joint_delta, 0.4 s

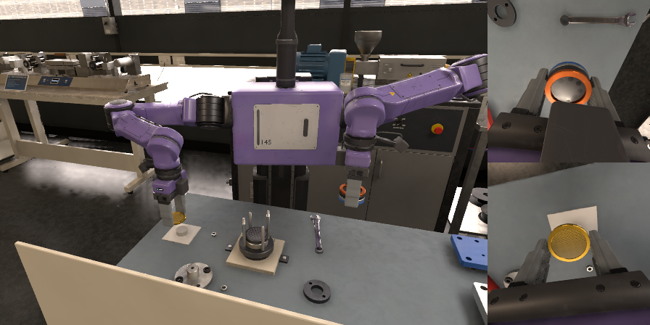R joints 116 91 62 137 -57 -108 6, 349 -313 68, 0 0 -100, -97 25 0, 57. L joints 132 47 63 123 -34 -97 -9, 397 147 171, 0 0 -100, -97 25 0, 59. Torso joints 720. Base. Camera 1064 -57 557, -91 -7 -41, -7 100 -2

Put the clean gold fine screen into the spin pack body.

R583384574466703407623490 L500501500499501499499490 B500500500
